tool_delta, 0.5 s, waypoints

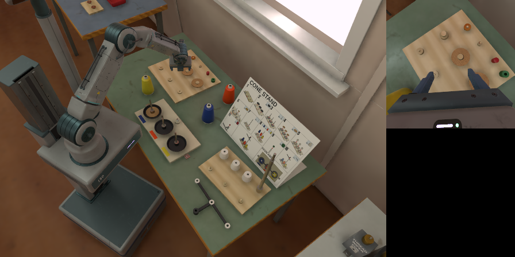R -70 1132 1201, -3 89 45, 100 2 3, 84. Base. Camera 1236, 0 82 58, 100 0 0

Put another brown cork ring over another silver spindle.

R537539560500501500500 B500500500
